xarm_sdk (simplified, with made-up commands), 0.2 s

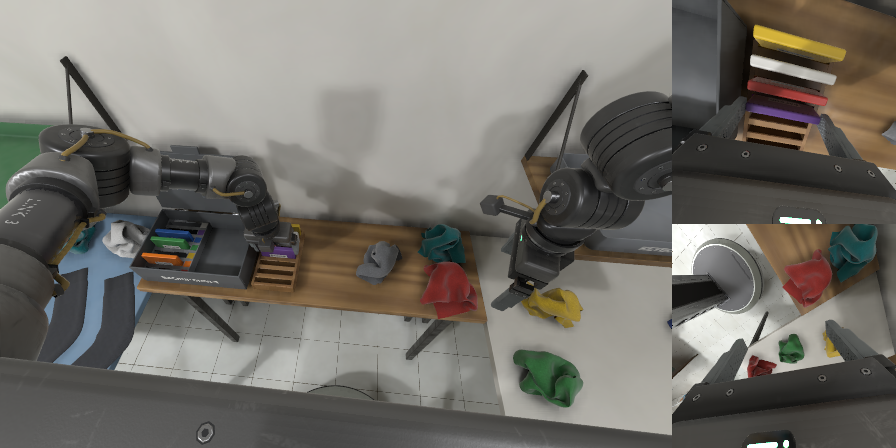R 380 -270 302, 0 0 -100, 94 -34 0, 110. L 521 213 78, 14 0 -99, 0 -100 0, 99. Base. Head 6 54. Camera 123 7 778, 58 6 -81, 10 -99 0
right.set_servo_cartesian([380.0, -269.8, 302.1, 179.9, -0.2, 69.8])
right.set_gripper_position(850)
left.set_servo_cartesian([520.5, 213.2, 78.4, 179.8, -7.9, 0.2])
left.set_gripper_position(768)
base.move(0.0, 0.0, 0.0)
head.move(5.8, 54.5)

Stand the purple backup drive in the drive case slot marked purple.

left.set_servo_cartesian([520.8, 213.2, 91.7, 179.8, -7.8, 0.3])
left.set_gripper_position(680)
